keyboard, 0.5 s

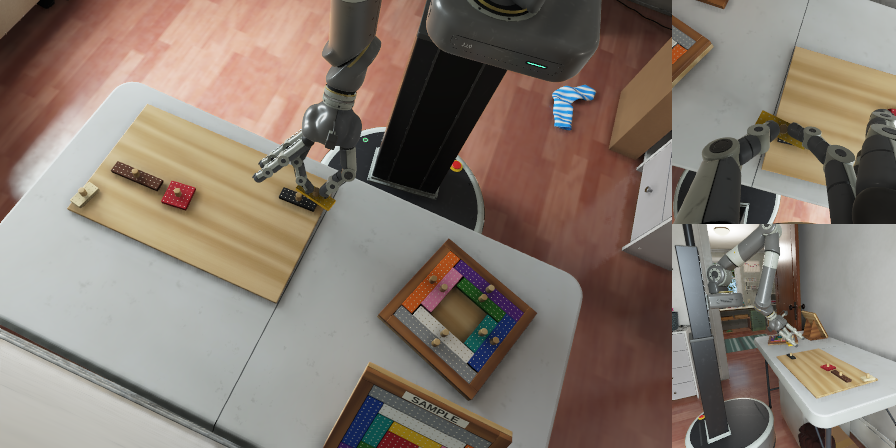R 56 903 509, -15 84 -52, -98 -5 19, 9, tips 0 -18 176, 30 115 165, 0 15 178, -30 116 165. Camera 1015, 9 90 42, 99 -10 0

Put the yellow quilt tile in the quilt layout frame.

> d56 r1 s108 e3 x9
